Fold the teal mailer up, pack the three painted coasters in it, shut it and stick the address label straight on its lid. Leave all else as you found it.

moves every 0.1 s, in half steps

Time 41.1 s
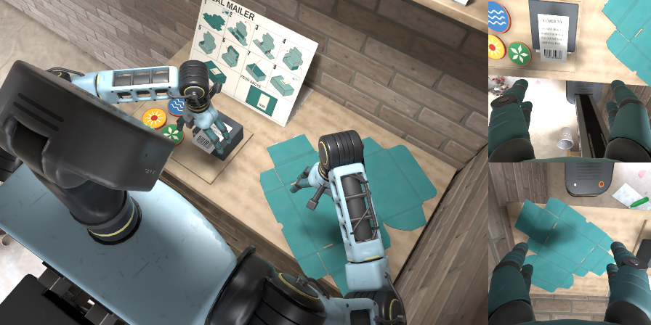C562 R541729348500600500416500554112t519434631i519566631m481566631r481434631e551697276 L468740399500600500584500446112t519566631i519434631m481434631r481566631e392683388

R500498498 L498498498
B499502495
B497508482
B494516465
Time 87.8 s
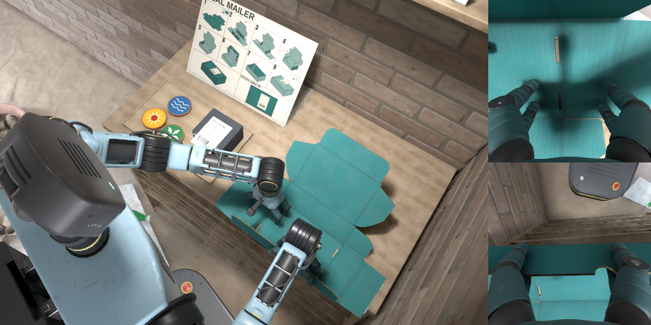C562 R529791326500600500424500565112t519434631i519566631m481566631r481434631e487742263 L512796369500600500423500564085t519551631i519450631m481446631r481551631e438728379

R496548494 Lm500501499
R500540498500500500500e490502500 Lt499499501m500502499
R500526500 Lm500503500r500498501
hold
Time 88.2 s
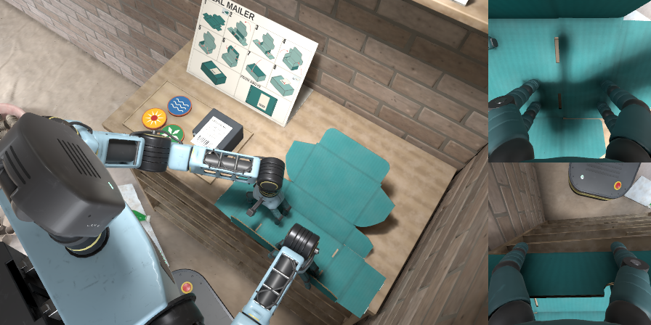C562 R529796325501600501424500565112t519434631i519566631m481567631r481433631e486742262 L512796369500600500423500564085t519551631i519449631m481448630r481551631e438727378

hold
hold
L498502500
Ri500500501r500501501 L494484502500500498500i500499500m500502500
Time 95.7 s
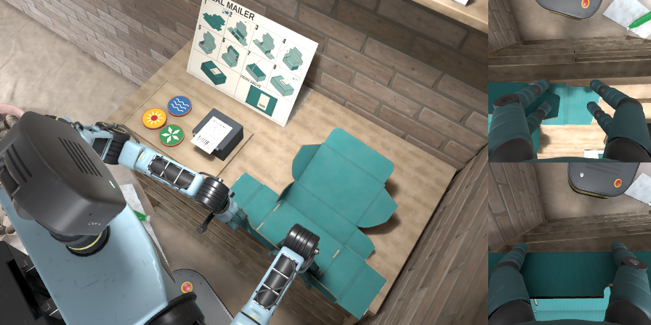C562 R529796326501600502424500565112t519434631i519566631m481566631r481434631e485742262 L484788361513598515423500564056t519536631i519464631m481465631r481535631e410732388

L575492522492500506500m500499500
L577490520494500504500
L574490514494500504500
L572490502494500504500m500498500
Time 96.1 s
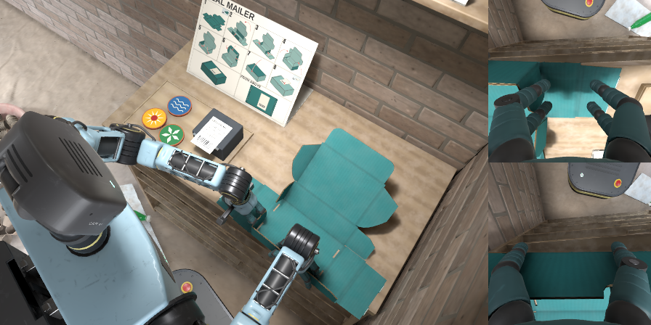C562 R529796326501600502424500565112t519434631i519566631m481566631r481434631e485742262 L496786365509599511423500564054t519536631i519466631m481465631r481535631e420731386

L563494482494500504500i500498501m500499500
L551498460492500504500
L534500441492500504500i500497501
L516502431494500504500
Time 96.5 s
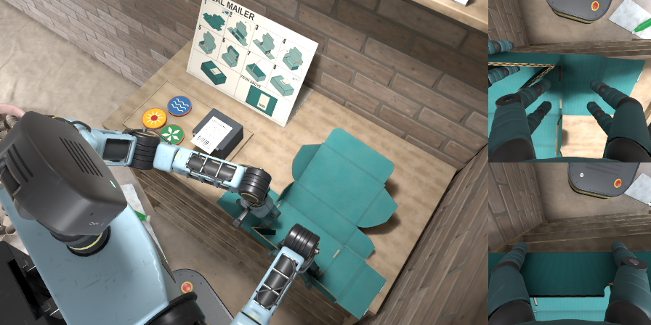C562 R529796326501600502424500565112t519434631i519566631m481566631r481434631e485742262 L506786360506600507423500564055t519536631i519465631m481464631r481535631e430730381

Rr500509503 L504502440496500504500
L497502462i500498500
L504500490498500502500
L514502512494500502500
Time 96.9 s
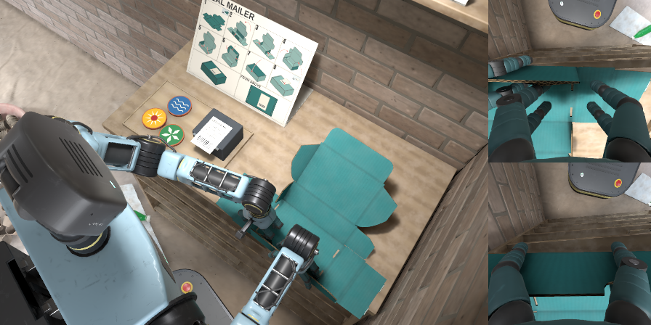C562 R529796326501600502424500565112t519434631i519566631m481566631r481434631e485742262 L506786353504600505423500563054t519536631i519466631m481464631r481535631e433731377

Rr500510503 L527504529492500504500i500496500
L535506543490500506500
L540506549492502506500
Rt500500501 L540506551
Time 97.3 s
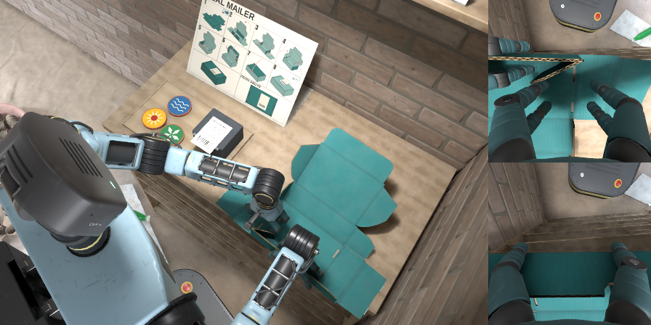C562 R529796326501600502424500565112t519434631i519566631m481566631r481434631e485742262 L511787358501600500423500564057t519536631i519463631m481464631r481535631e437728378

L533504541i500501500
hold
Ri500499499m500493502 L508500512
Rr500509504
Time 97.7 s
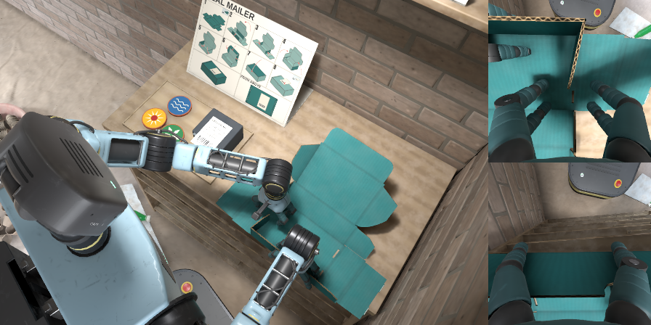C562 R529796326501600502424500565112t519434632i519566631m481567631r481434631e485742262 L515787363500600500423500564056t519536631i519464631m481464631r481535631e441726378

Rt499501500m500493503
hold
Ri500501500m500493503
Rt500500499
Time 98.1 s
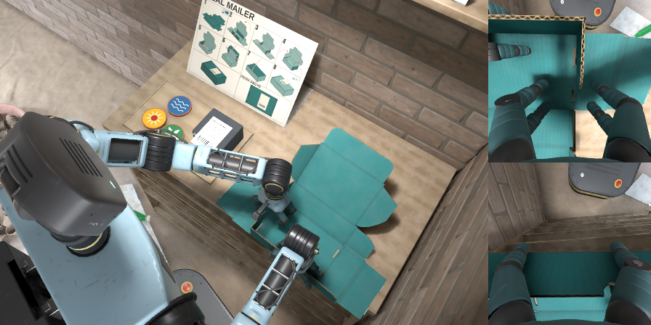C562 R529796326501600502424500565112t518435632i519565631m481566631r481434631e485742262 L515787363500600500423500564056t519536631i519464631m481464631r481535631e441726378

Rr500510503
Ri500501500 Lt500499500i500501500m500501500r500499500
Rt501499499 L506498510498500502500t500497500i500504500m500504500r500496500
Ri500501501 L517492525494500504500t500493499i500511499m500511499r500489499
